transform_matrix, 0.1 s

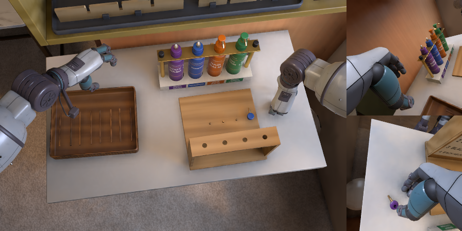R 693 -383 36, 44 -25 -86, -75 42 -50, 38, tips 22 31 153, 30 93 155, 6 86 154. L 756 235 268, 23 -21 -95, -71 63 -31, 67, tips 22 -14 153, 30 -102 155, 6 -102 154. Base. Camera 263 77 1195, 33 -4 -94, -13 -99 0
right matrix: -0.490 -0.753 0.439 0.693 -0.872 0.423 -0.247 -0.383 0.000 -0.504 -0.864 0.036; gripper: 0.038; thumb: 0.022 0.031 0.153; index: 0.030 0.093 0.155; middle: 0.006 0.086 0.154
left matrix: -0.668 -0.708 0.231 0.756 -0.744 0.634 -0.210 0.235 0.002 -0.312 -0.950 0.268; gripper: 0.067; thumb: 0.022 -0.014 0.153; index: 0.030 -0.102 0.155; middle: 0.006 -0.102 0.154
base: 0.000 0.000 0.000

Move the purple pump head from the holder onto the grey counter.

right matrix: -0.490 -0.753 0.440 0.694 -0.872 0.423 -0.247 -0.383 -0.001 -0.504 -0.864 0.048; gripper: 0.037; thumb: 0.022 0.030 0.153; index: 0.030 0.088 0.155; middle: 0.006 0.086 0.155
left index: 0.030 -0.102 0.154
